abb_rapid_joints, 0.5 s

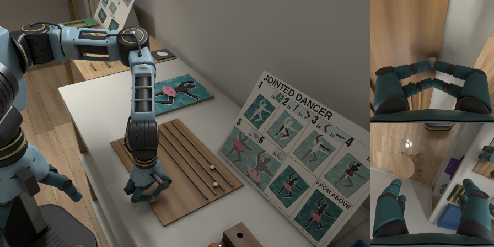R joints 122 10 -112 52 -56 98 128, 562 -92 300, 0 0 -100, 0 100 0, 112, tips 19 -66 131, 19 66 131, -19 66 131, -19 -66 131. L joints 91 44 -108 92 -90 72 -56, 506 210 11, 1 0 -100, -25 -97 0, 4, tips 19 10 108, 19 -11 108, -19 -6 108, -19 7 108. Torso joints 643. Base. Camera 918 -184 711, -47 63 -62, 80 61 2
T_ROB_R: MoveAbsJ [121.7,10.2,-112.0,52.2,-56.2,97.6,128.2], vmax, fine, tool0;
T_ROB_R: g_MoveTo 111.7;
T_ROB_R: Set_thumb [18.6,-65.8,131.2];
T_ROB_R: Set_index [18.6,65.7,131.2];
T_ROB_R: Set_middle [-18.6,65.7,131.2];
T_ROB_R: Set_ring [-18.6,-65.7,131.2];
T_ROB_L: MoveAbsJ [91.0,43.7,-108.4,91.9,-90.2,71.8,-56.4], vmax, fine, tool0;
T_ROB_L: g_MoveTo 4.2;
T_ROB_L: Set_thumb [18.5,9.9,108.2];
T_ROB_L: Set_index [18.6,-10.5,108.2];
T_ROB_L: Set_middle [-18.6,-6.0,108.2];
T_ROB_L: Set_ring [-18.6,6.6,107.8];
Set_torso [643.2];
Set_base [0.0,0.0,0.0];

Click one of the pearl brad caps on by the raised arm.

T_ROB_R: MoveAbsJ [121.8,10.2,-112.0,52.3,-56.2,97.6,128.3], vmax, fine, tool0;
T_ROB_L: MoveAbsJ [97.5,57.5,-106.9,103.3,-88.9,78.8,-58.7], vmax, fine, tool0;
T_ROB_L: g_MoveTo 0.0;
T_ROB_L: Set_thumb [18.5,8.5,107.7];
T_ROB_L: Set_index [18.6,-7.9,106.7];
T_ROB_L: Set_middle [-18.6,-3.5,106.6];
T_ROB_L: Set_ring [-18.6,3.9,106.2];
Set_base [0.0,0.1,0.0];
